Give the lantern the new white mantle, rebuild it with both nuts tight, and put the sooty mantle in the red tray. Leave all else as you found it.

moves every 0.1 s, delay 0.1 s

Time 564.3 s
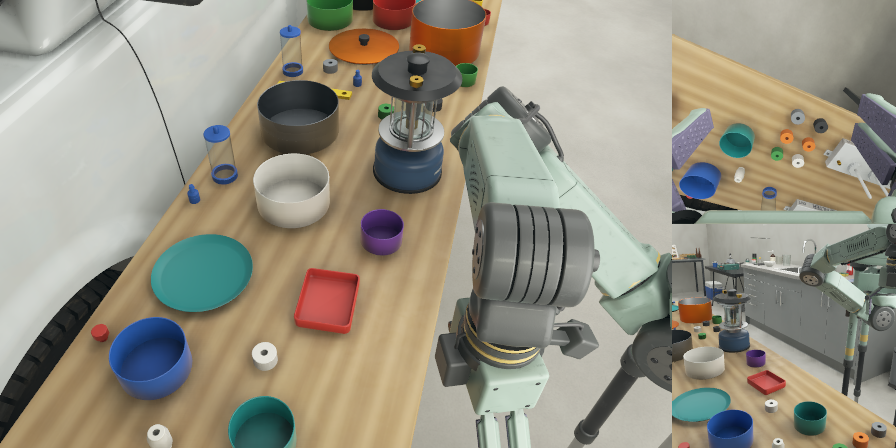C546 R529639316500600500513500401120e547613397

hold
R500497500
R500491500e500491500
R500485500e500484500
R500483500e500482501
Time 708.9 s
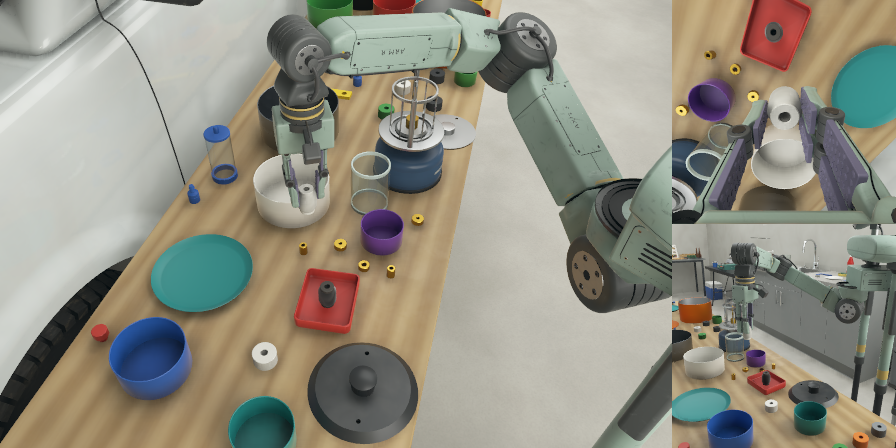C546 R485657426499600499402499480030e568617456

R531482545e534496505
R530481546
R531481547
R531481547
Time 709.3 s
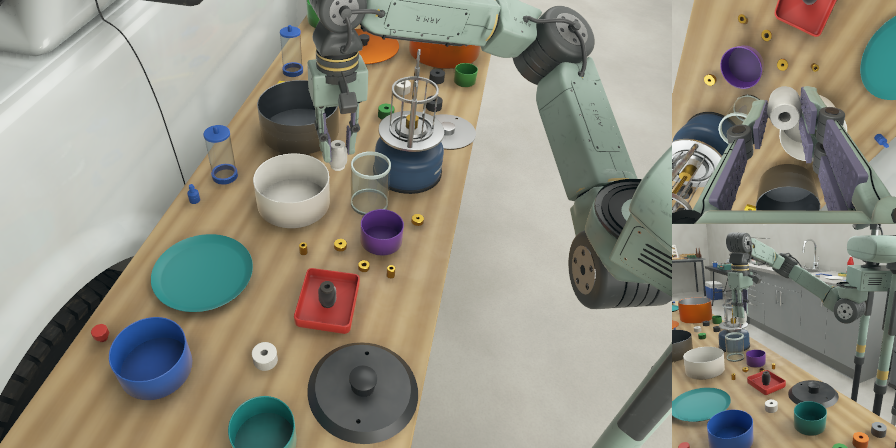C546 R498650445500600499402500480030e583616459

R531482545
R531481546
R531482546
R531482547
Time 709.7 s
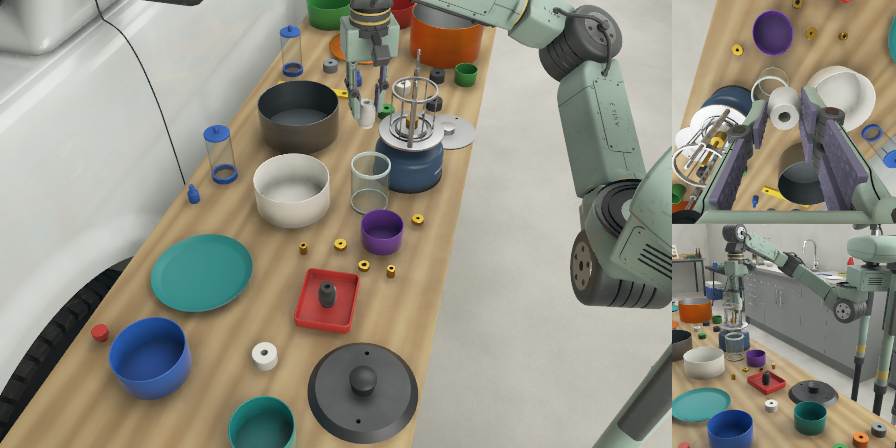C546 R510642464500600499402499480030e593617460

R531483546
R532486547e514491495
R532490546e513489494
R529495543e511493495
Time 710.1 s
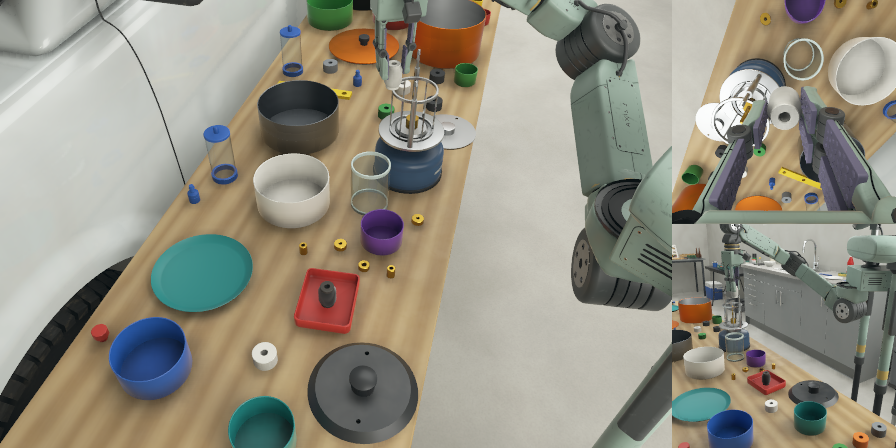C546 R523635483500600499402500480030e599615459

R526500539e507498498
R519503530
R513504520
R506502509
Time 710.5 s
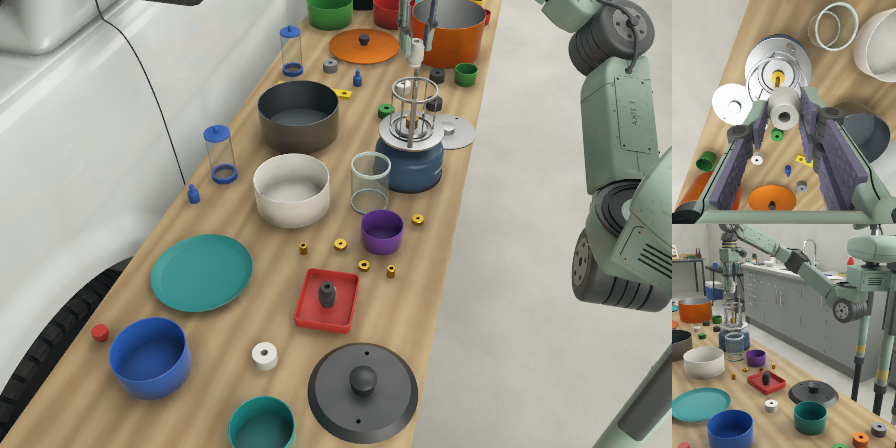C546 R534634499500600499402500480030e603614458

R502501503
hold
hold
hold
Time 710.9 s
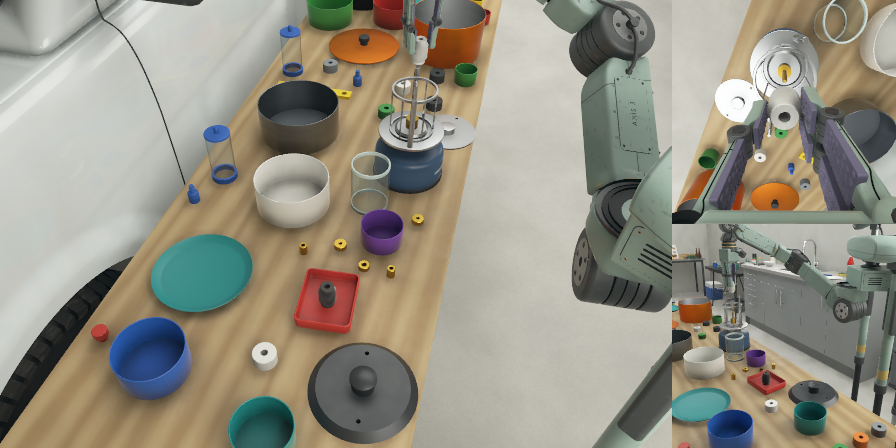C546 R535635501500600499402500480030e603614458

R500502499
R500506499501500500500
R500515499
R500524500
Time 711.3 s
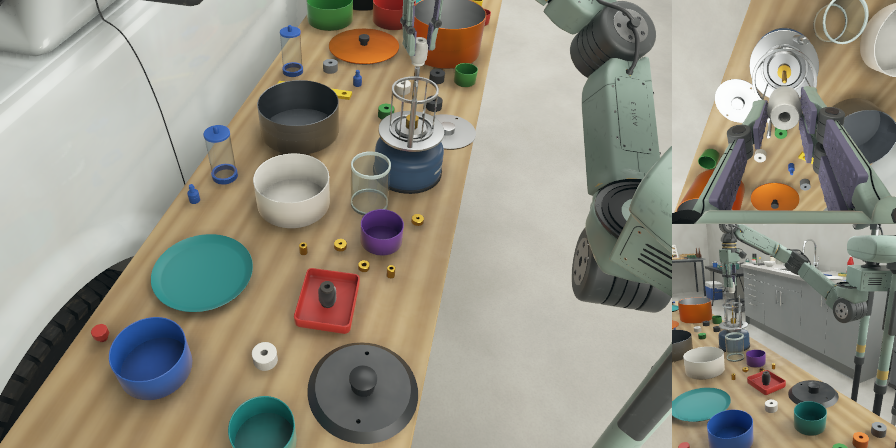C546 R535635501500600500402500480030e604615458

R500531500
R500533500
R500533500
R500533500
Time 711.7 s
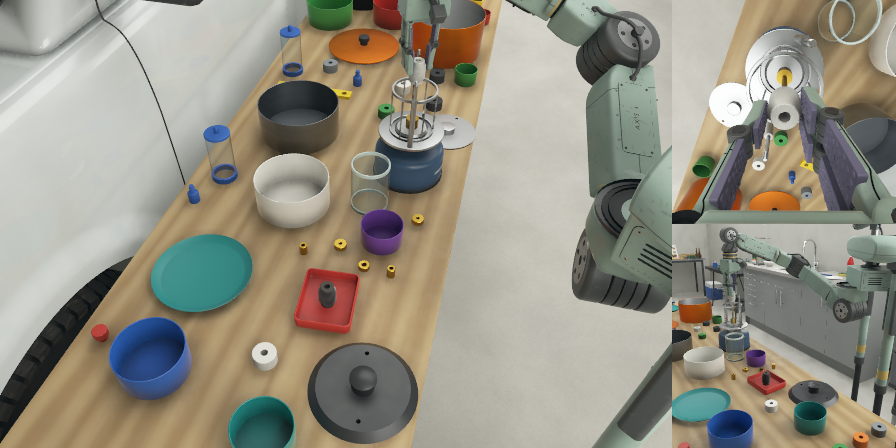C546 R535647501500600500402500480030e608620460

R500534500
R500533500
R500527500
R500520500
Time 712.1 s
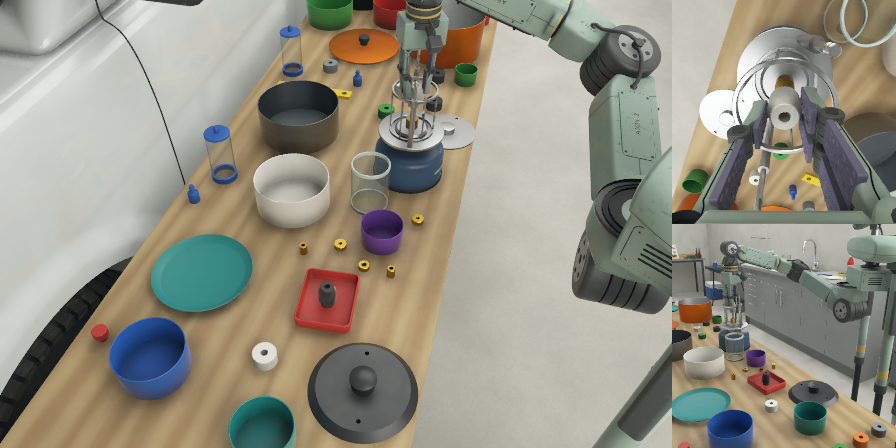C546 R535661501500600501402500480030e612627462

R500511500
R500506500
hold
hold
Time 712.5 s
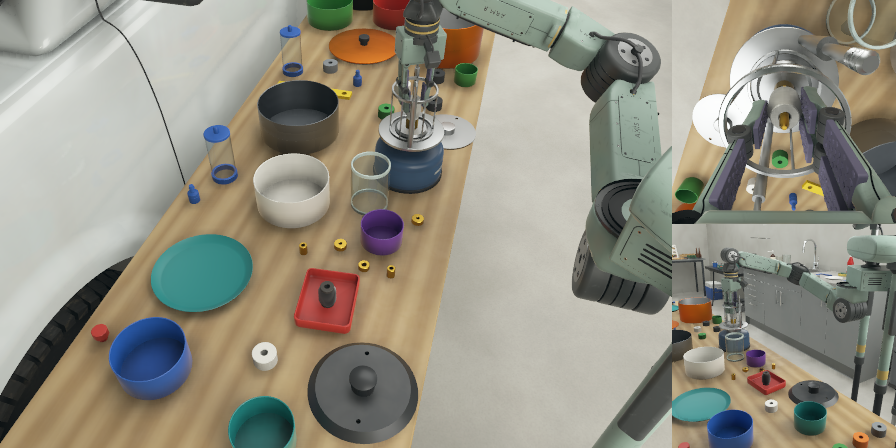C546 R535667501500600500402500480030e614630463

R500500500500500500510
hold
hold
hold
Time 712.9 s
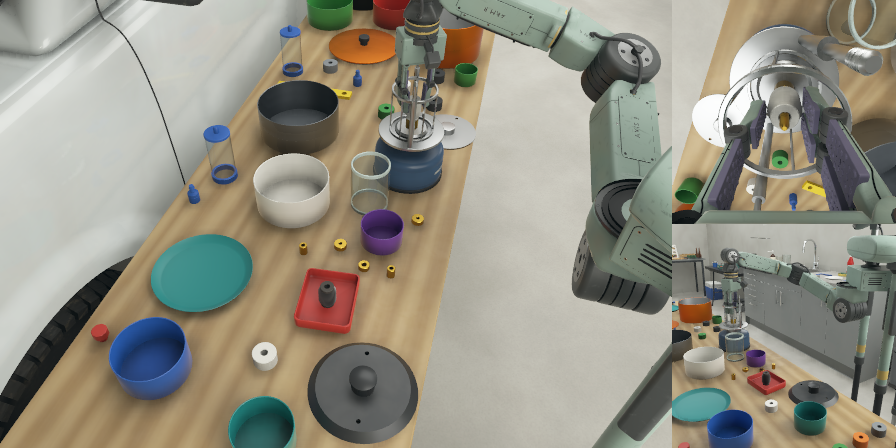C546 R535667501500600500402500480037e614630463

hold
hold
R500490500
R500479500
R500471500
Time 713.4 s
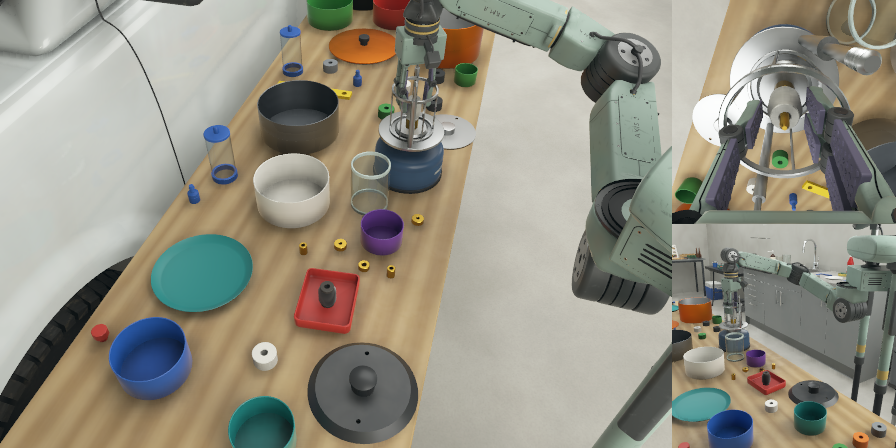C546 R535666501500600500402500480040e613630463

R500468500500500500495
R500465497499503500500
R499463493500506500500
R497467483500508500500
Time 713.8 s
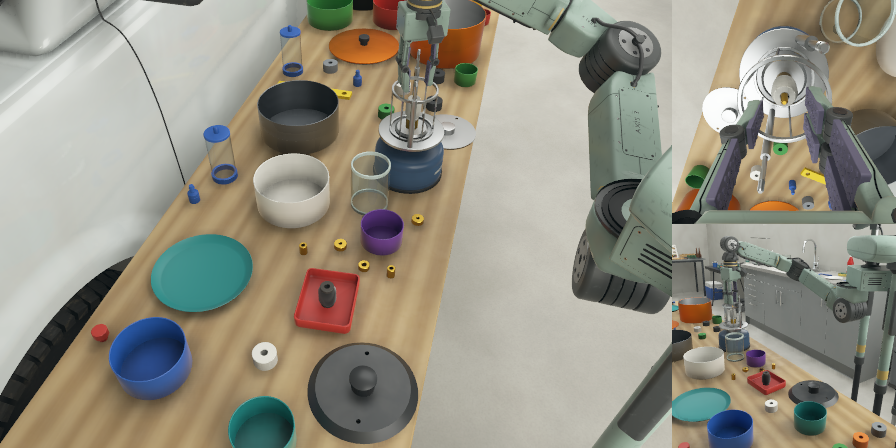C546 R535655501500600500402500480039e610623461

R495473471500509500500
R494486460500510500500
R493497453500510500500
R493511450500511499500e513494494
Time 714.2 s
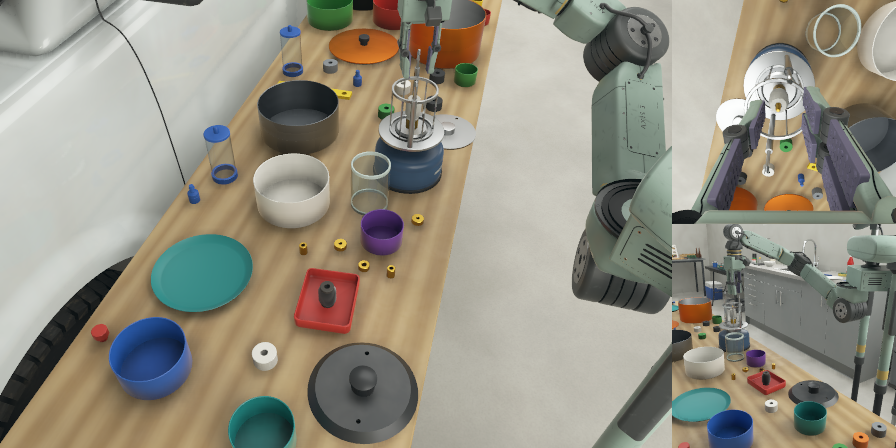C546 R533642490500600500400500494035e610617458

R493522452499511500500e513497495
R493531454499511500500
R493535456499510500500
R492536458499510500500
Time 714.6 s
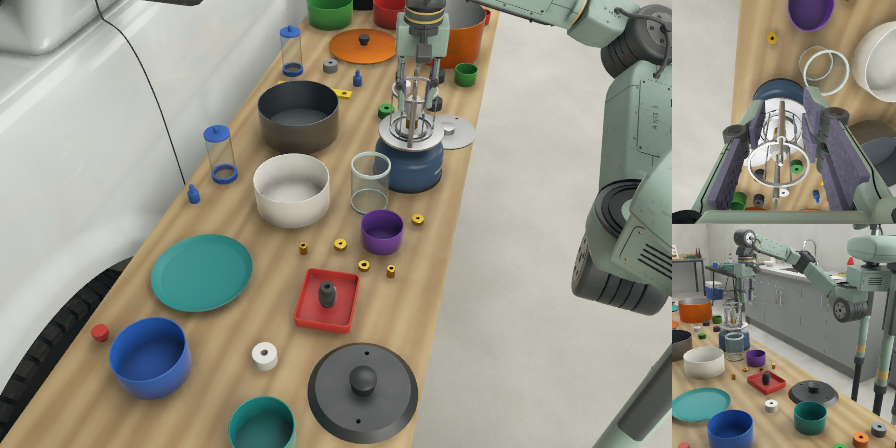C546 R531649470500600501400500509035e616615456

R491537458499511501500
R487537460499511501500e493517511
R483537462499511500500e484519514
R477537466499510500500e476514512
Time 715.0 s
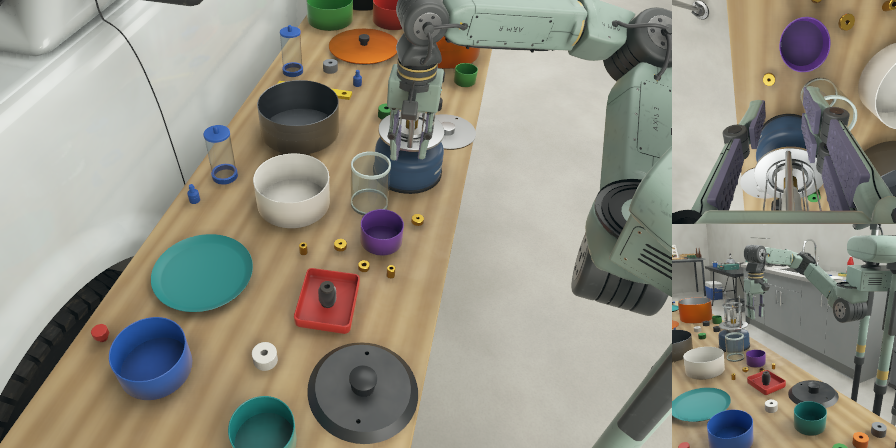C546 R527664453500600501403500524035e616618458

R474536467499510500500e470518514
R473536467499510501500e466520513
R472537469500510501500e464514509
R475537473500510500500
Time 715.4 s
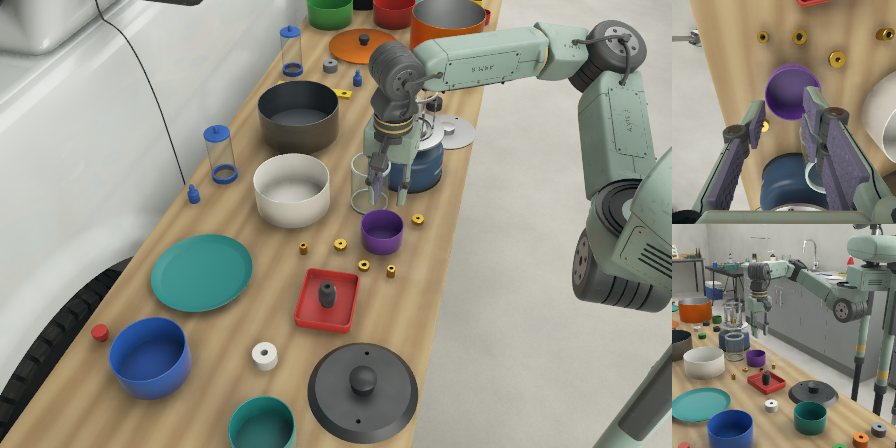C546 R517679439500600500407500538035e603625463

R479538476500510500500
R487540485500510501500
R494539493500508501500
R498529499499506501500
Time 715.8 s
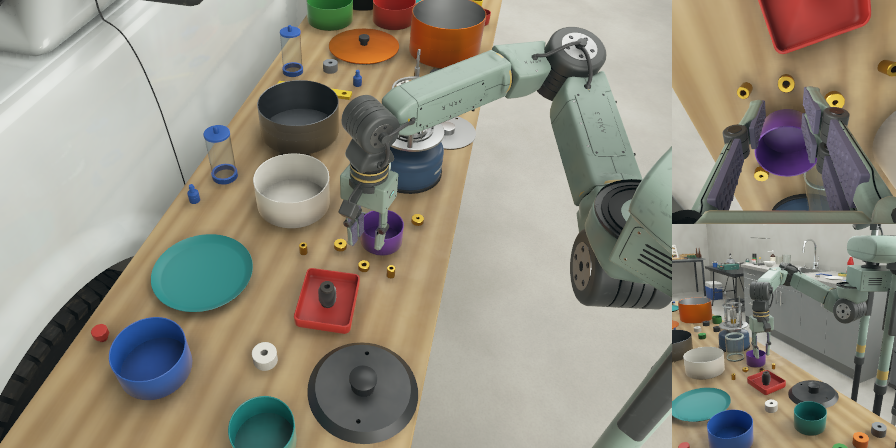C546 R509695429501600500414501551035e591629465

R500520500499504501500
R500510500500502501500
hold
hold
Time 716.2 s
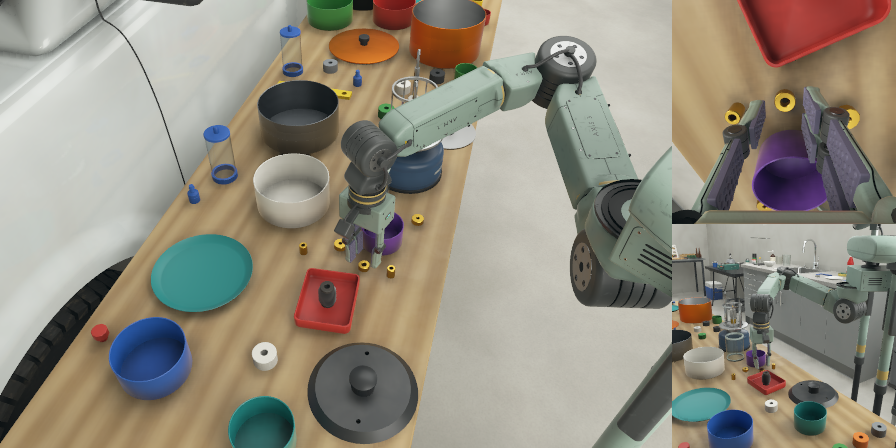C546 R508705429500600500417500556035e590633466

hold
R500500501
hold
R500500501
R500500501
hold
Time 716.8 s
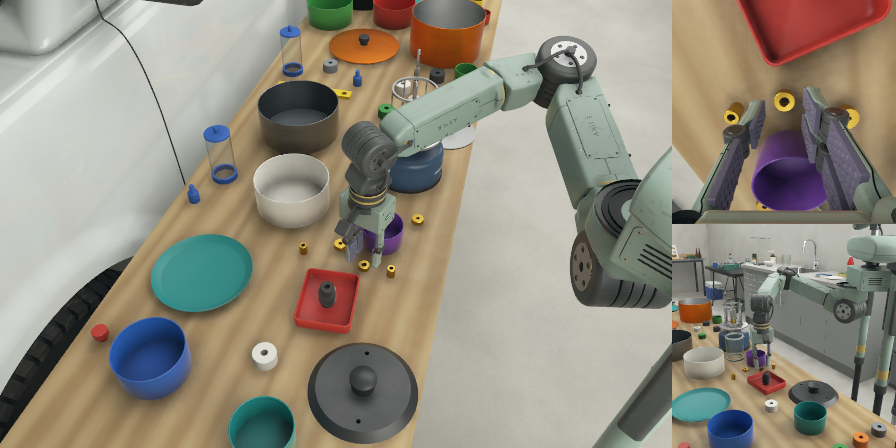C546 R508705429500600500417500556035e590633466

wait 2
R499508499
R499515498
R499515498
R500509499
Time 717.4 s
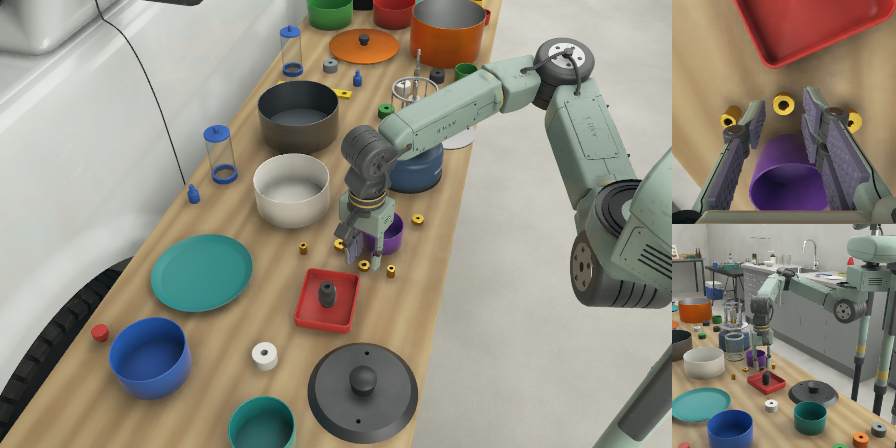C546 R508707429500600500417500556035e590634466

hold
hold
hold
R500500500500500499483
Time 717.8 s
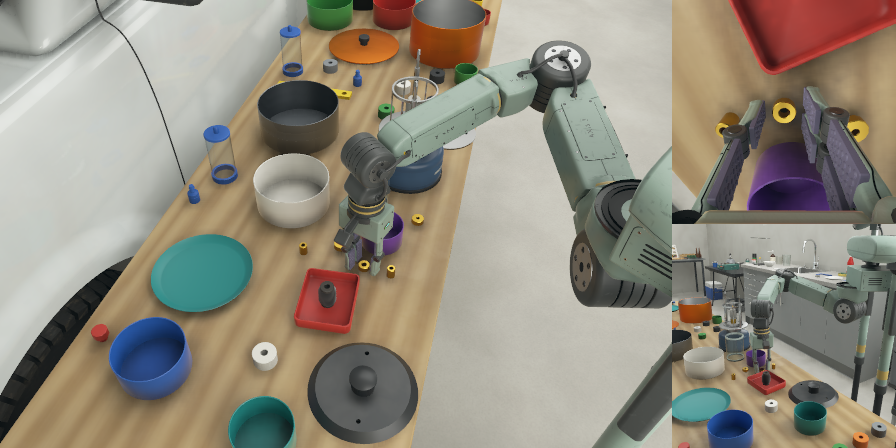C546 R508710429500600500417500556035e589635466

R500501500
hold
hold
hold
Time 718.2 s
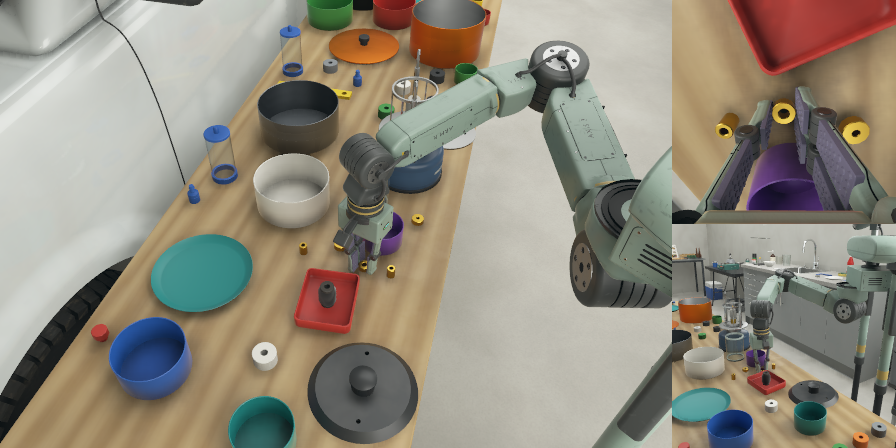C546 R508710429501600500417501556020e588635466

R500500500500500500496
hold
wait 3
R500500499
hold
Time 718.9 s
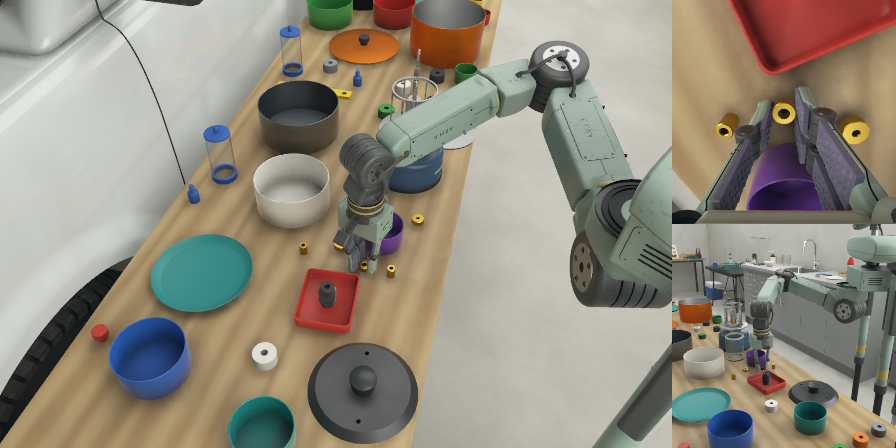C546 R508710429501600500417501556020e588635466

hold
hold
R500487500500498500500
R500472501500496500500
R501458503500493500500
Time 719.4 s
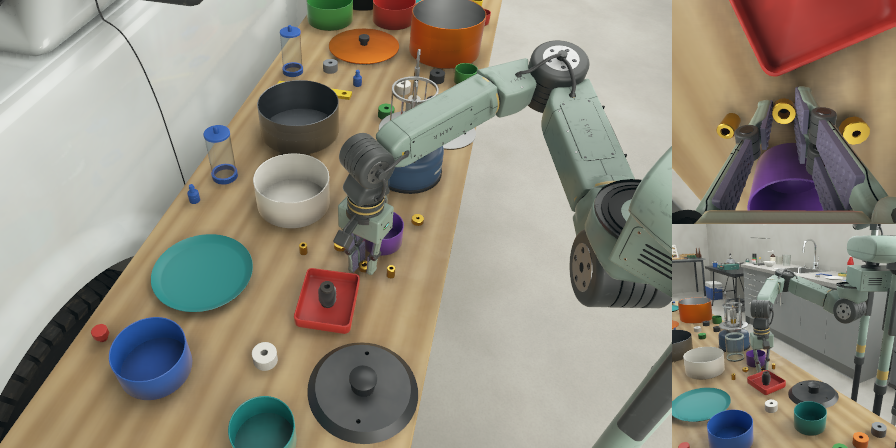C546 R508709428501600500417501555020e589634466

R503452507500490500500
R506450516500488500500
R510453526500488500500
R513455534500488500500
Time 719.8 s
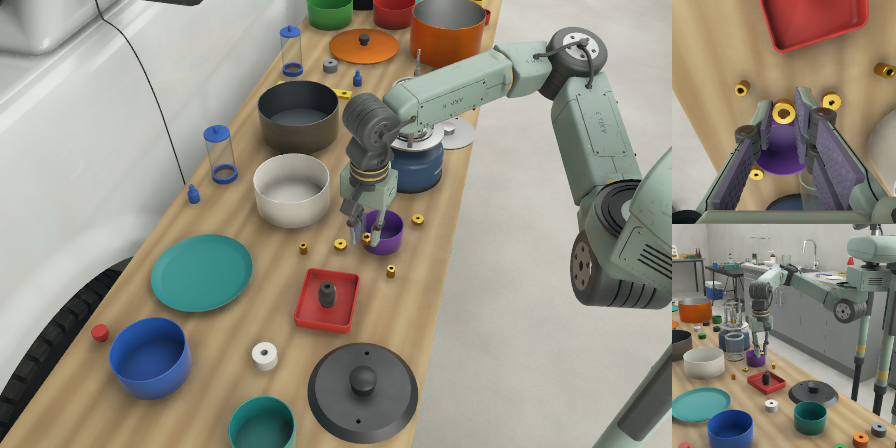C546 R509690431500600500410500544020e593627464

R514459538500488500500
R515461540500488499500
R516461541500488499500
R515461540501489499500
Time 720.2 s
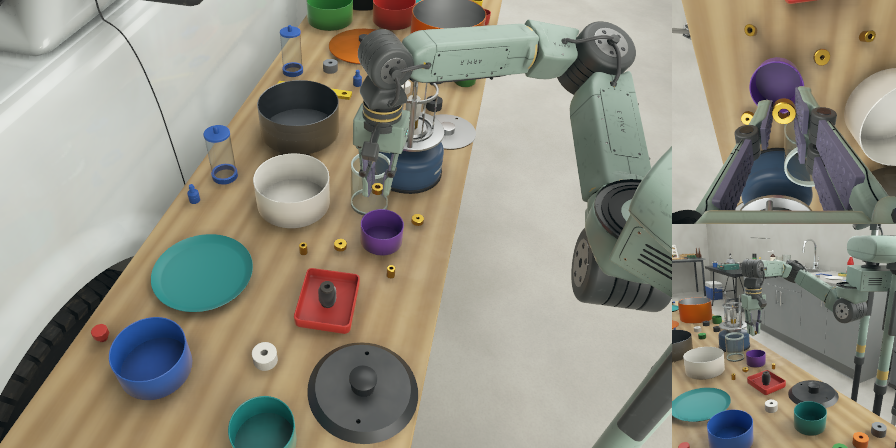C546 R515672446500600499404500528020e602625463

R515461540501489500500
R515461540501488500500
R515461541500488500500
R515463540500489499500
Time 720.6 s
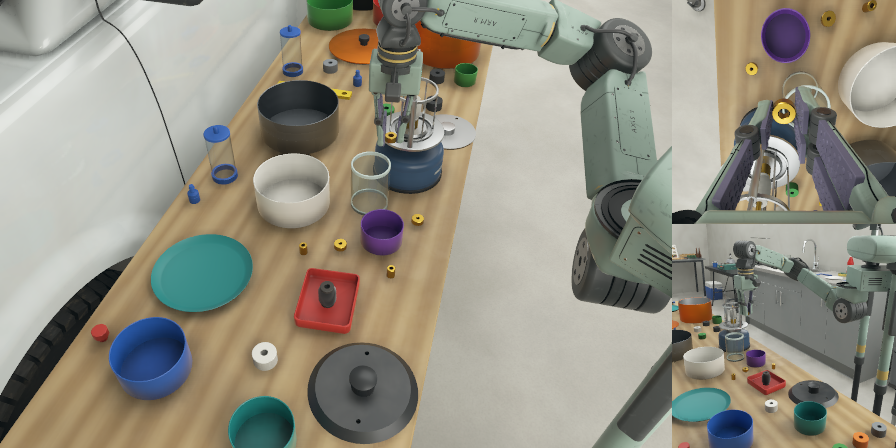C546 R521656463500600500401500512020e607623462

R516465543501488499500
R518474546501488500500e499492497
R518483549501488500500e501487494
R518493548501490500500e502490495
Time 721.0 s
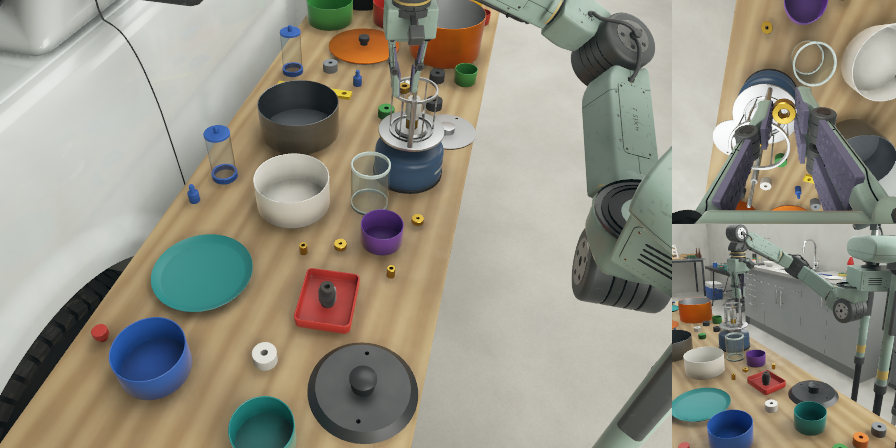C546 R527642480500600499400500495020e606620461

R516499543501491500500
R513504533501493500500
R508505522501495499500
R504504511
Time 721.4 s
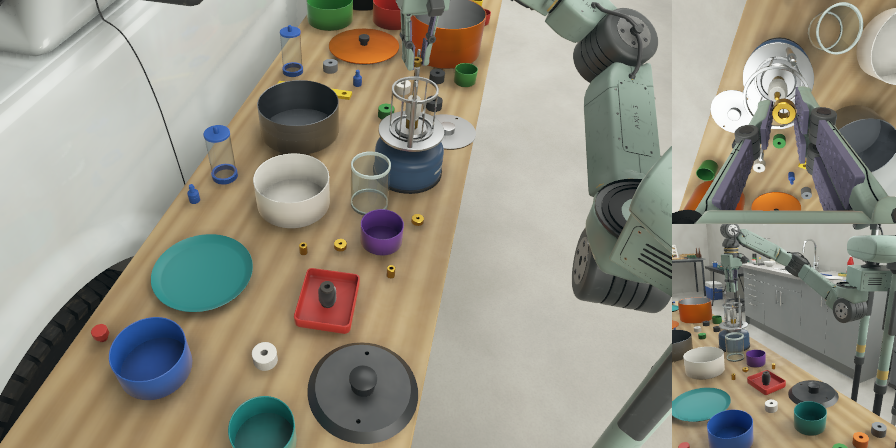C546 R534640497500600499402499482020e606618460

R501501504501499500500
hold
hold
R499503500
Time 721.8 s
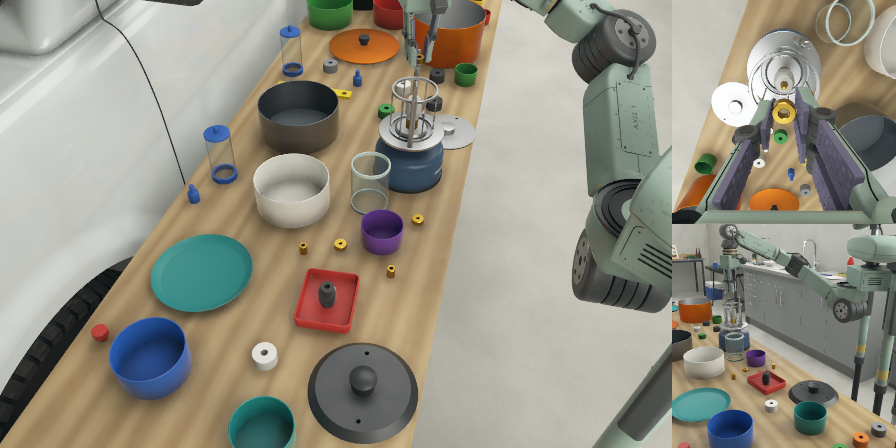C546 R535641500500600500402500480020e606619460

R500506501
R500513501
R500519500
R500525500
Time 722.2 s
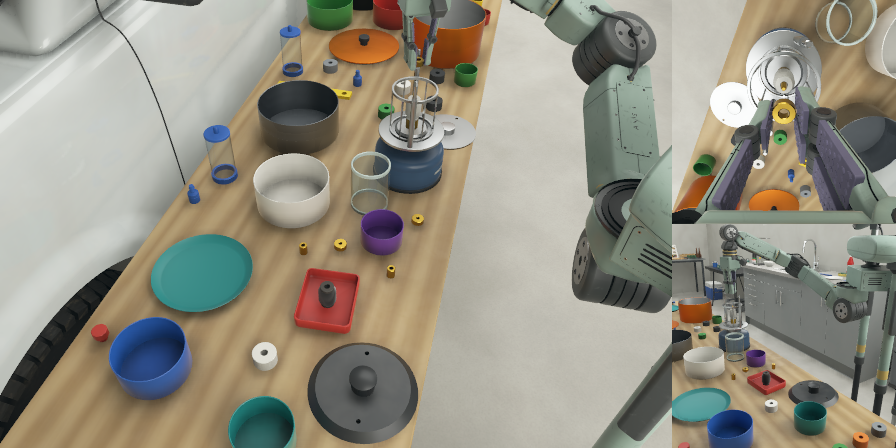C546 R535644501500600500402500480020e607620461

R500527500
R500529500
R500527500
R500521500e507507501
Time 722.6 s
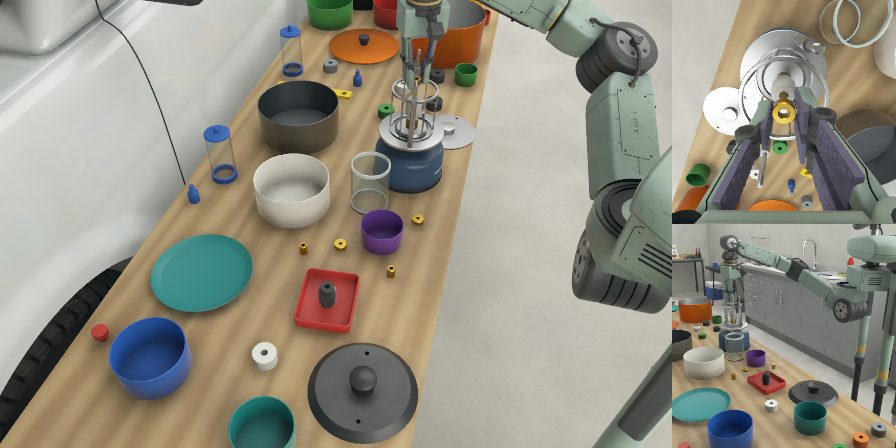C546 R535655501500600500402500480020e610626462

R500515500e506500499
R500508500e504495497
R500504500e503494497
Re501496498
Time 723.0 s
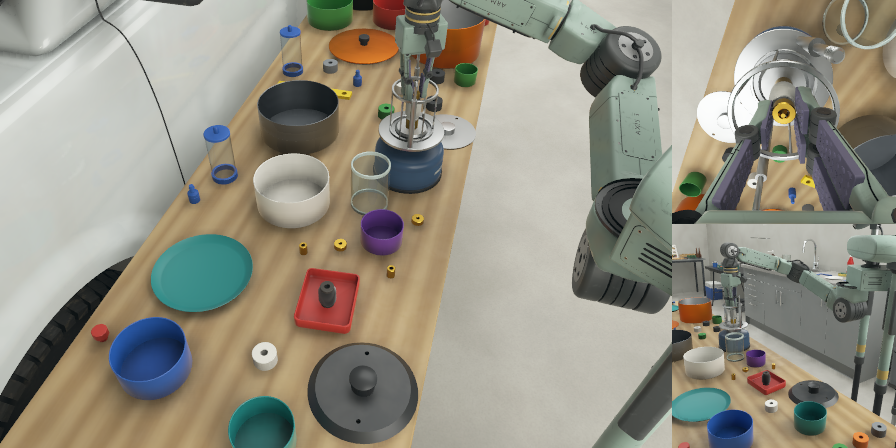C546 R535662501500600500402500480020e612627462

hold
hold
R500501500500500500515
hold
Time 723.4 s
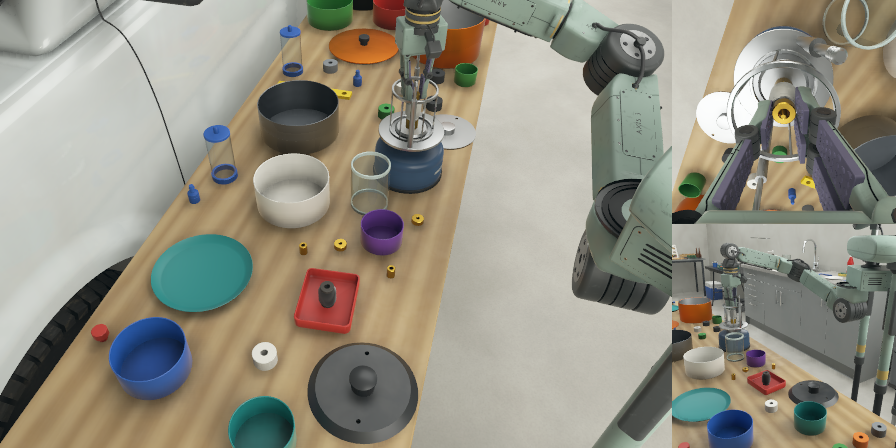C546 R535662501500600500402500480020e613626462

hold
hold
hold
hold
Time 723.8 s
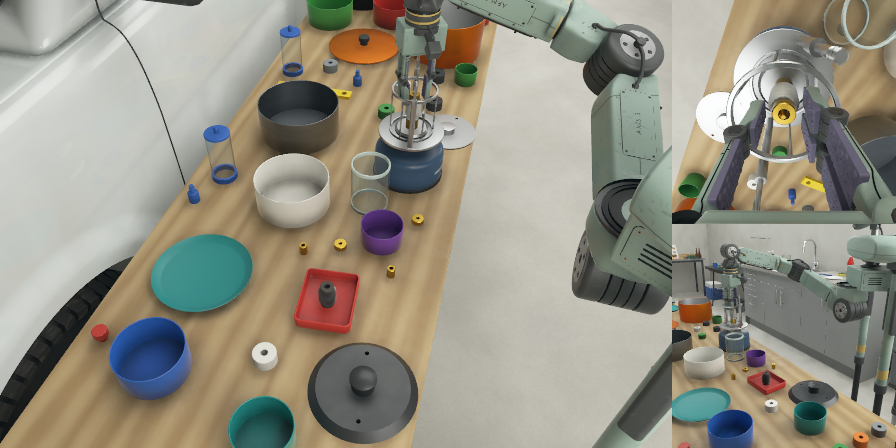C546 R535662501500600500402500480035e613626462

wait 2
R500486500
R500471500
R499459499500502500500
R499459498500505500540
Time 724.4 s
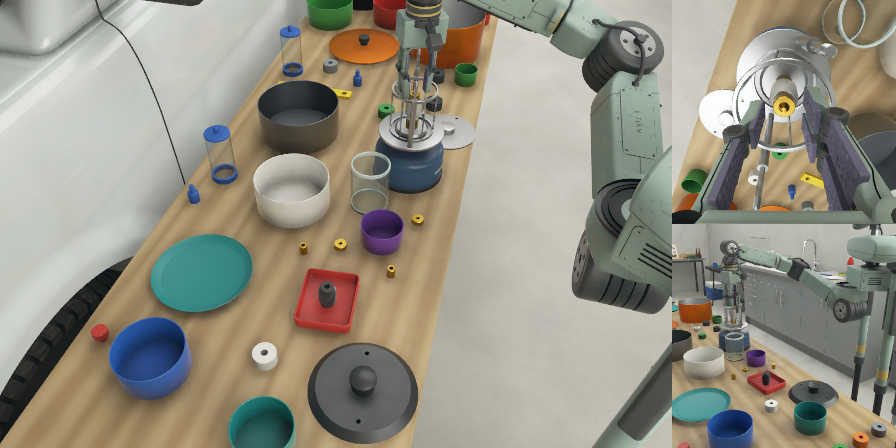C546 R535659501500600500402500480035e611623461

R494463494500506500540
R489471488500506500540
R481481477500506500540
R474489469500507500540
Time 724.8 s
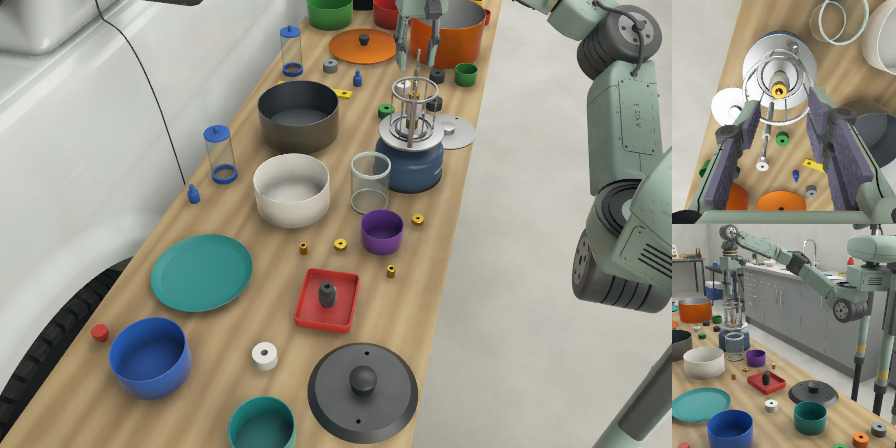C546 R533641498500600500401500487048e606616459

R468496463500507499538
R466505461500507500500
R471519466500507500500
R478532474500508500500e497505503
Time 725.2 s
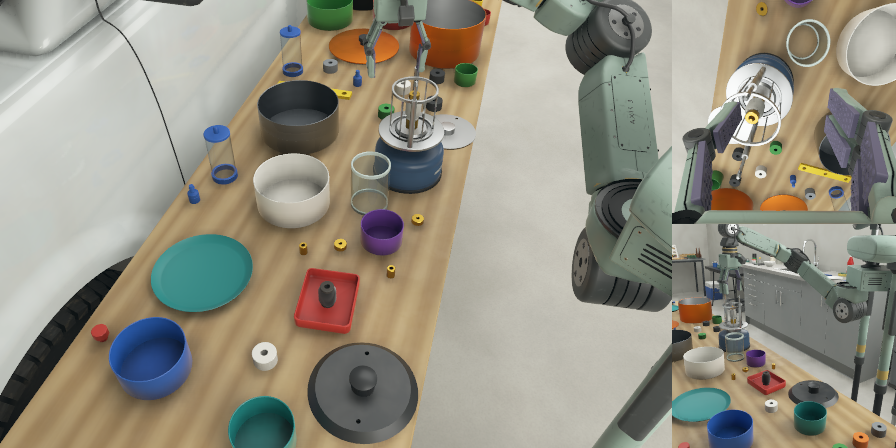C546 R521639484500600500400500497083e600612457

R485544483499508500500e502511506
R490551489499507501500
R493556492500507501500
R495555494500507500500
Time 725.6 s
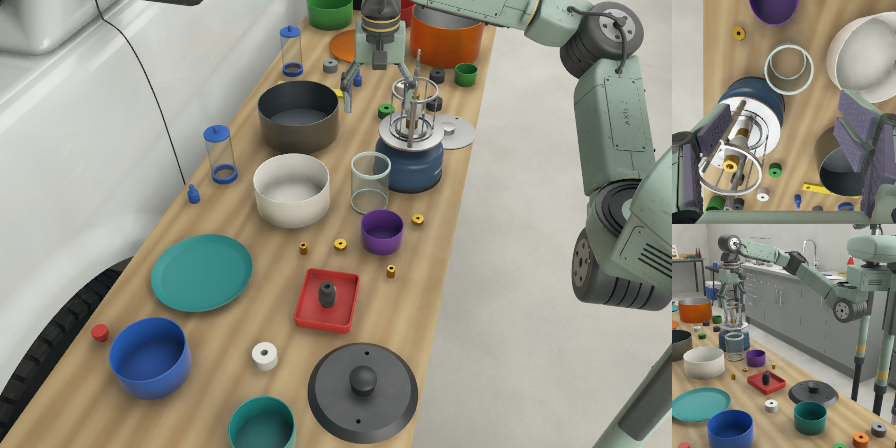C546 R514656476501600500400501508094e600616460

R497550496500507500500
R498543498499506501500
R500531500500504501500
R500521500500503500500
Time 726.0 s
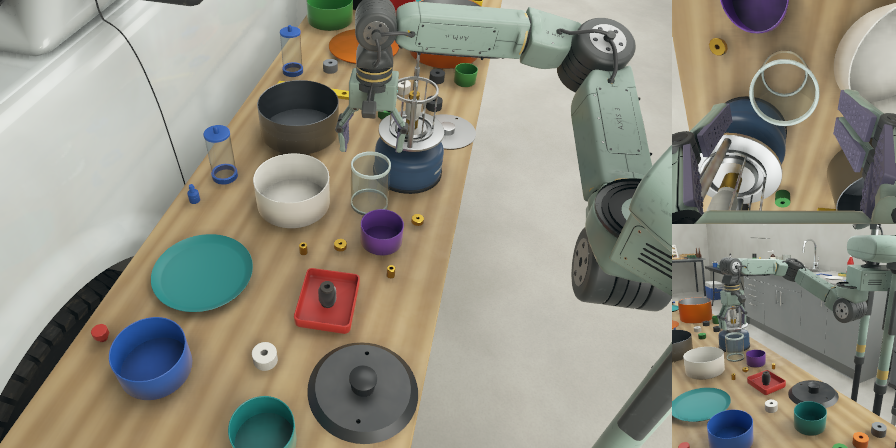C546 R512676474500600500401500517094e601624463

R500511500
hold
hold
hold
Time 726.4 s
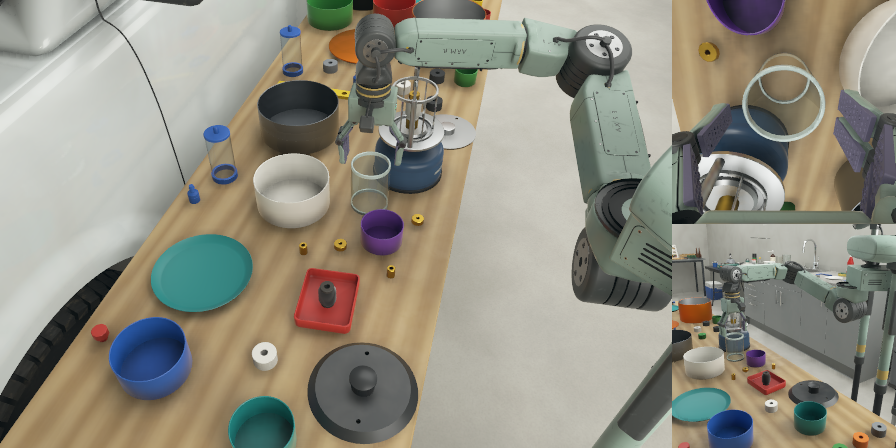C546 R512682474500600500402500520094e602627464

R501505500
R501511500
R501511500
R500507500
R500502500500500501500
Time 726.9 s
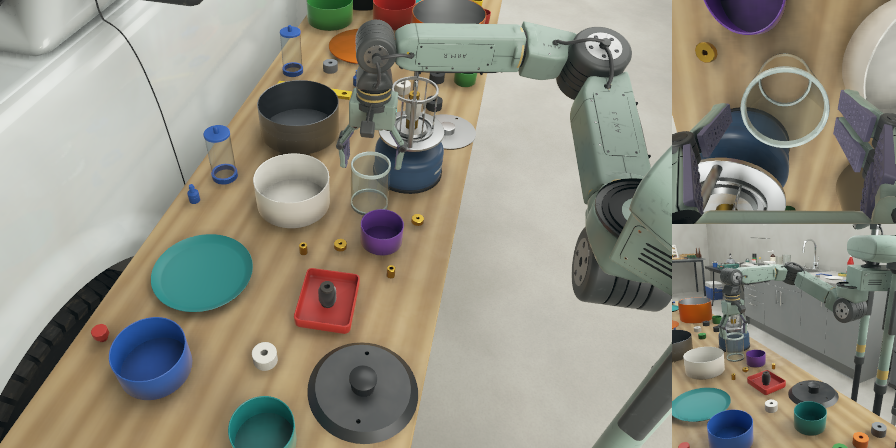C546 R513685474501600500402501520094e602628464

hold
hold
R500500500500500500482
hold
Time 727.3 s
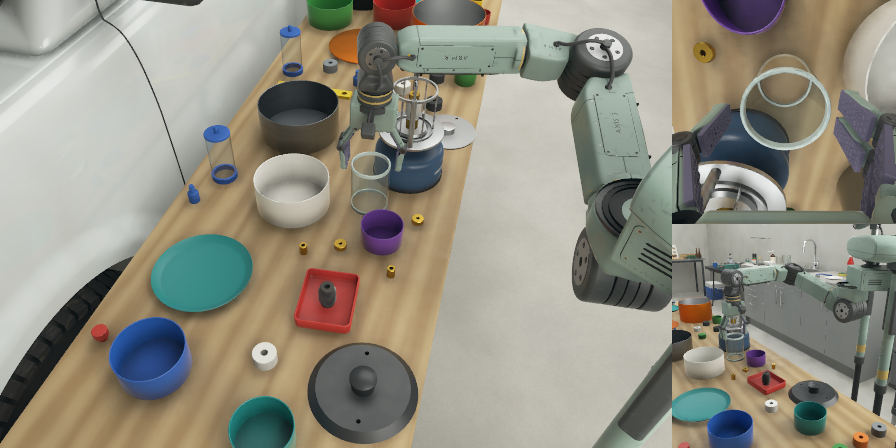C546 R513686474500600500402500520094e603629465

R500501500
hold
hold
hold
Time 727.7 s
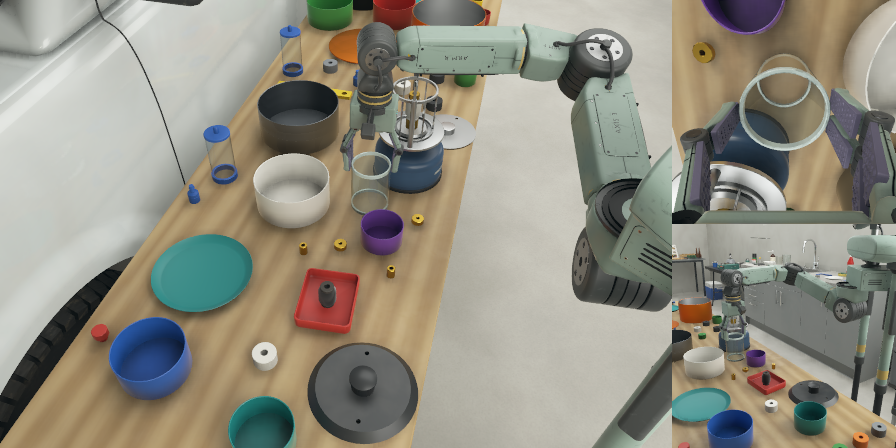C546 R513686474500600500402500520079e603629465

hold
R500500500500500500496
hold
hold
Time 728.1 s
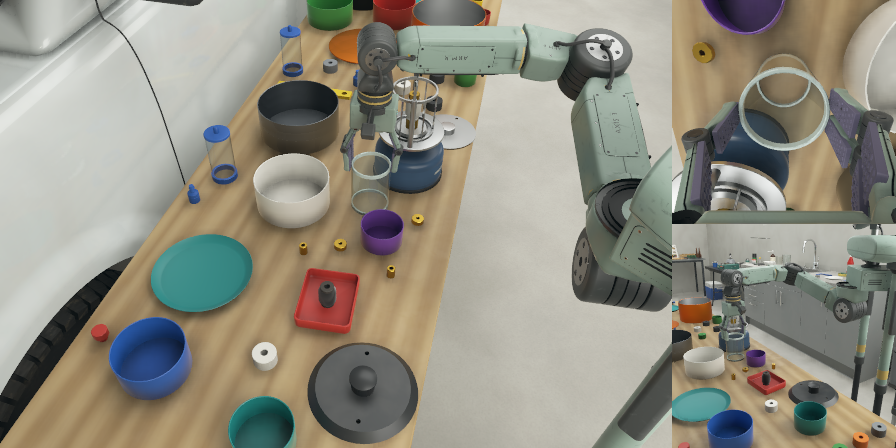C546 R513686474500600500402500520079e603629465

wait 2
R500488500500498500500
R500474500500497500500
R500458501500496500500
R500449502500494500500
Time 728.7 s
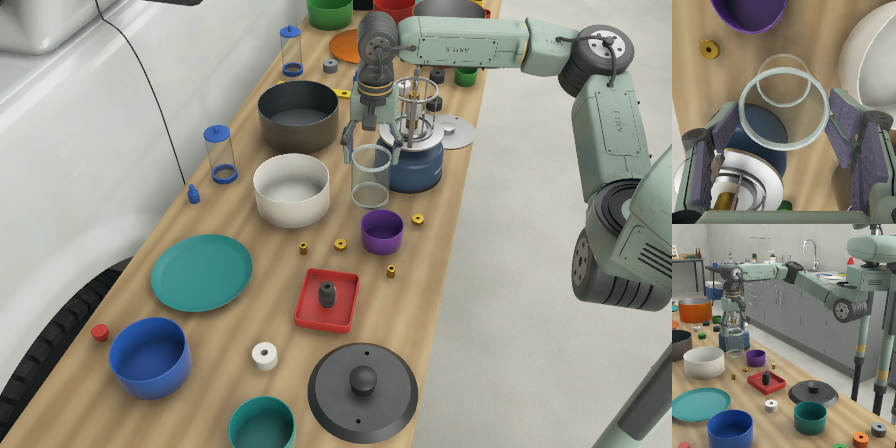C546 R513679474500600500401500517079e603627464

R500445506500494500500
R499446510500494499500
R499446516500493499500
R498448521501493500500
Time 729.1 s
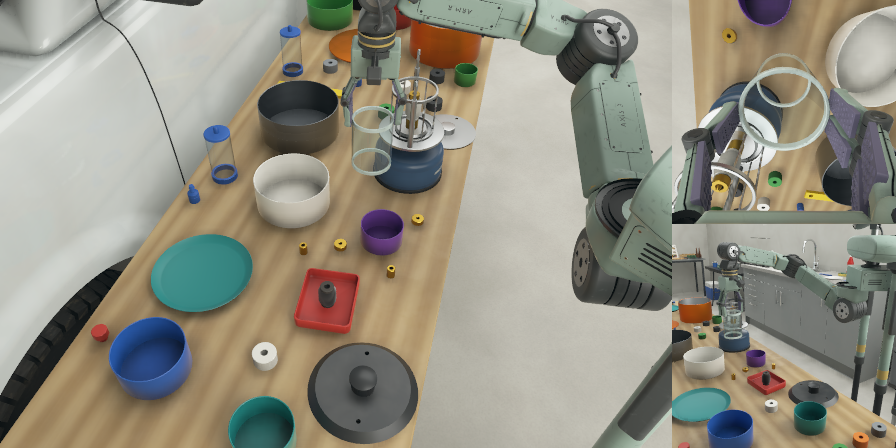C546 R512657477500600499400500508079e599619461

R499450526501493501500
R499454529501494501500
R499459534501494501500
R501466537502493500500
